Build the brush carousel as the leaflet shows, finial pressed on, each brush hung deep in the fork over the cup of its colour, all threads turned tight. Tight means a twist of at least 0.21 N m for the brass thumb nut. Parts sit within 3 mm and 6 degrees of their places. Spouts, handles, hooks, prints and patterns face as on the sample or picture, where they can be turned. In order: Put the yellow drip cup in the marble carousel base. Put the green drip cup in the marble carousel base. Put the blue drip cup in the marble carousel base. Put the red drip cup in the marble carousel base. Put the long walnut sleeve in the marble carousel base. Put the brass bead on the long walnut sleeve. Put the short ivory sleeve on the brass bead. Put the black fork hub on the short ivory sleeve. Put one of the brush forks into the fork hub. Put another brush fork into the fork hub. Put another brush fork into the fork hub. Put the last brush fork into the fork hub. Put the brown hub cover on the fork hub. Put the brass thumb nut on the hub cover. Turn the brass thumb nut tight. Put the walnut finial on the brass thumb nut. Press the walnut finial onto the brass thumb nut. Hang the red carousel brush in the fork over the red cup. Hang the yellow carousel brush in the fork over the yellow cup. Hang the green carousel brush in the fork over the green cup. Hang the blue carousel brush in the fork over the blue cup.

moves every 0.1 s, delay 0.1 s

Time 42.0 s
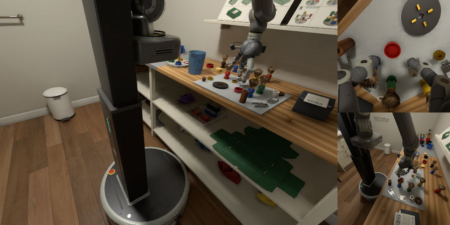C534 R603575448499600500512500599056t500459676i530625657m500538678r470624657e551428420

R499509501500500499500
hold
hold
hold
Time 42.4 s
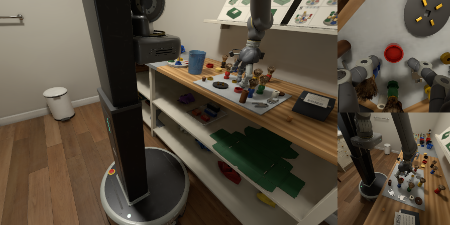C534 R603579448500600500512500599056t500459676i530625657m500538678r470624657e552429420

hold
hold
R500505500
R499510500
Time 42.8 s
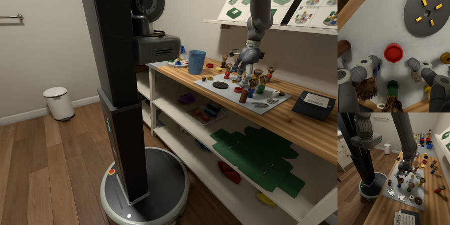C534 R603579448500600500512500599056t500459676i530625657m500538678r470624657e553429421

R499516500
R499520500
R500517500
R500511500
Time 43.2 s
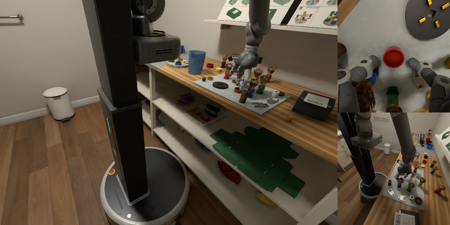C534 R602587448499600500512500599056t500459676i530625657m500538678r470624657e557434422

R500504500
hold
R500500500
Rt500504500m500495500
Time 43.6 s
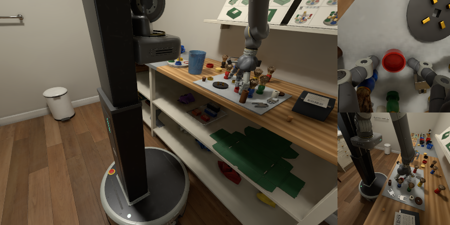C534 R602588448500600500512500599055t500459676i530625657m500538678r470624657e558435422

Rt500505500
Rm500494500
Rt500505500m500494500
Rt500505500m500494500
Rt500501500m500499500
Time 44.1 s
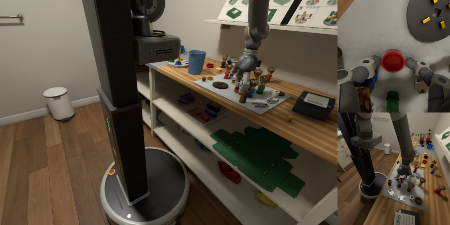C534 R602588448500600500512500599043t500464676i530625657m500531679r470624657e558435422

Rt500504499i500498502m500493498r500499501
Rt500508498i500493506m500486496r500494505
Rt500512497m500481494r500493506
Ri500493506r500492506
Rt500513497i500492506m500482495r500492506
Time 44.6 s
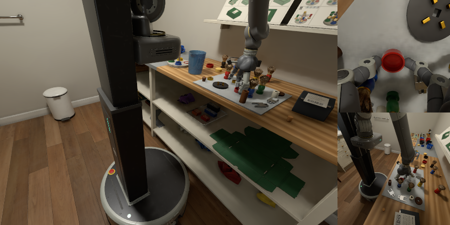C534 R602588448500600500512500599041t500465676i530619662m500529678r470619662e558435422

Ri500492506r500492506
Ri500492506r500492505
R500499500t500512497i500492505r500492505
R500493500m500481494r500492505
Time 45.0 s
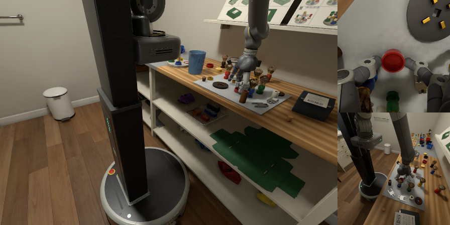C534 R602588448500600500512500599041t500466676i530611668m500530678r470609668e558435422

R500485500i500497502r500492505
R499471501i500496502r500492504
R499459503r500493504
R496450509500501500500i500497501r500494503
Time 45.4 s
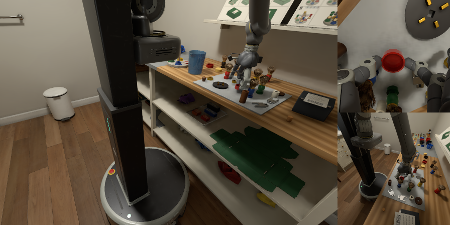C534 R602579448500600500512500599040t500466676i530604673m500530678r470600674e551427420

R492447516500502500500i500497501
R487451528500503501500i500496502
R482460538499504501500i500495502
R479472547499504501500
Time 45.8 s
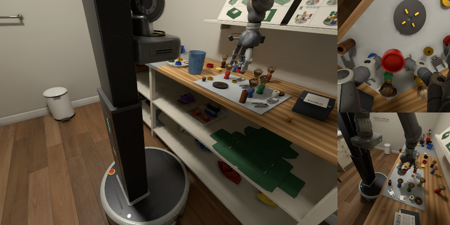C534 R598557457500600500515500599040t500466676i530599674m500530678r470595676e536416424

R477483552500505501500i500496501
R476492554500505501500
R475497555500505500500
R475499555500505500500
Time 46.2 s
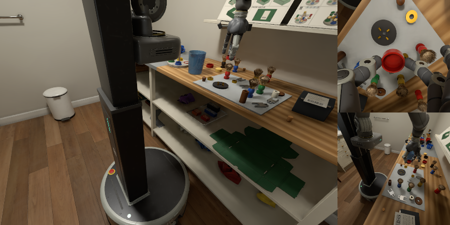C534 R587550480500600499523501597040t500466676i530594676m500530678r470595676e532414434

R475500555501505500500
R476500554501505500500
R476499554501505500500
R475499555501505500500
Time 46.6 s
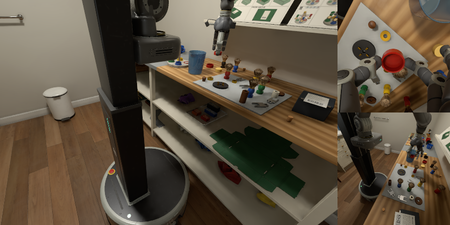C534 R576550504500600499530500595040t500466676i530594676m500530678r470595676e531417446

R475499555500505500500
R475500554500505500500
R475500554501505500500
R475499554501505500500e499514529
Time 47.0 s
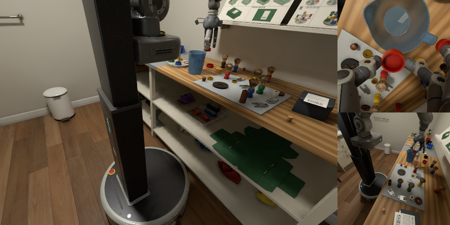C534 R564550528500600499538501592040t500466676i530594676m500530678r470595676e529422460

R475499554501505500500
R476500555501505500500
R476503554501505500500
R476510552501504500500
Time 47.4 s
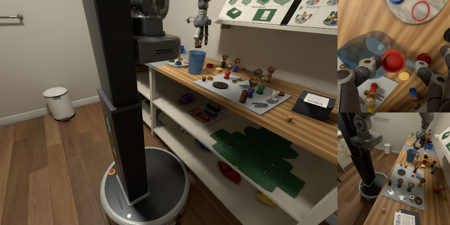C534 R553550552500600499545501589040t500466676i530594676m500530678r470595676e527430474

R477520549501504500500
R482534540501504500500
R487545530501503500500
R493548517
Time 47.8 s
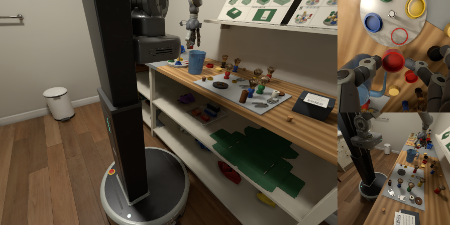C534 R543562572499600499551501586040t500466676i530594676m500530678r470595676e525446490

R497544507
R500532501501500499500
R501520499
R501509499
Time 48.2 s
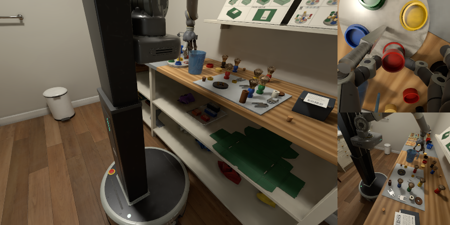C534 R541578575500600499552501585040t500466676i530594676m500530678r470595676e525454495

hold
hold
hold
R501505500501500500500
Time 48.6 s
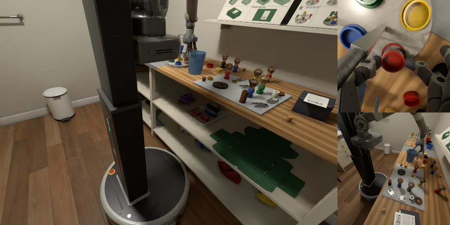C534 R542580575500600500552500586040t500466676i530594676m500530678r470595676e525455495

R502509500
R501510500501500500500
R500507500
R500505499
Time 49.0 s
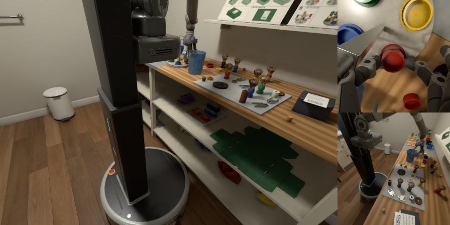C534 R542583575500600501552499586040t500466676i530594676m500530678r470595676e526456496

R500504500
R500503500
R500503500
hold
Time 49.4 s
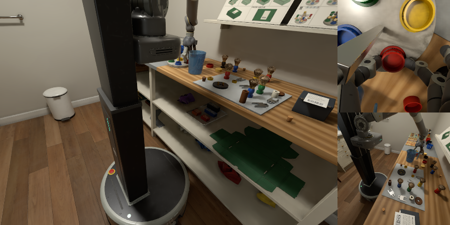C534 R542585575500600501552499586040t500466676i530594676m500530678r470595676e526457496

hold
hold
Rt500506499m500491498
R500499499t500501500m500499500
Rt500498500m500501500
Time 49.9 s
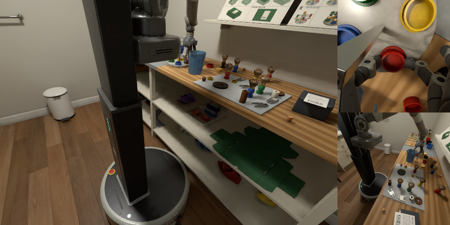C534 R542585575500600501552499586042t500465676i530594676m500530678r470595676e526457496

R500499500t500497500m500502500
Rt500496500m500503500
R500499500t500495500i500509496m500506500r500508496
R500493500t500497500i500519490r500517491
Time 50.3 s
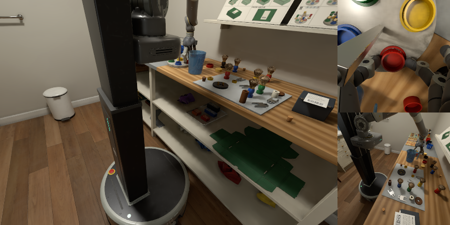C534 R542585575500600501552499586049t500461676i530596675m500534679r470597676e526457496

R500483500t500499500r500517490
R500468499i500516489r500516489
R501454497i500513490r500512491
R503445491500499500500i500511492r500511491e498467479
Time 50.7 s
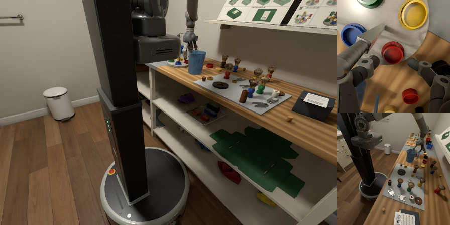C534 R542572575500600502552498586054t500460676i530617663m500538679r470617663e525449492

R505443483500497500500t500504500i500507494m500495500r500508494e499464473
R509447472499495499500t500505500m500494500e499462468
R513455461499493499500t500505500m500494500e499461463
R516470451499492499500t500505500m500496500
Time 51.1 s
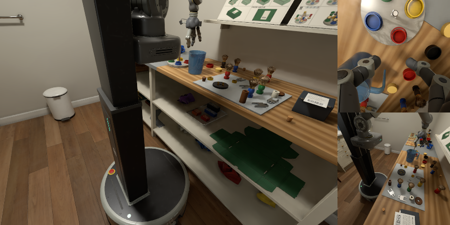C534 R546549563502600502545497589045t500464676i530624657m500533678r470624657e524432478

R519484443499491499500t500503499i500500501m500495498r500499501
R520497440499491499500t500503500i500501500m500499500r500500499
R519505440499491499500r500500499
R519509440499490499500r500501499
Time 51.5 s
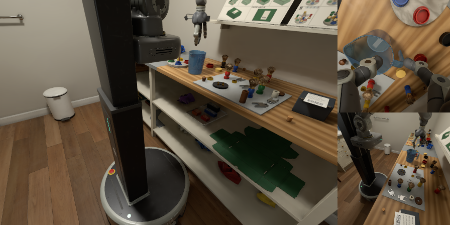C534 R555546538504600503532496595039t500467676i530626656m500530678r470624657e525420460

R519510440499490499500
R519511441499491499500
R519511441499491499500
R519511441499490498500
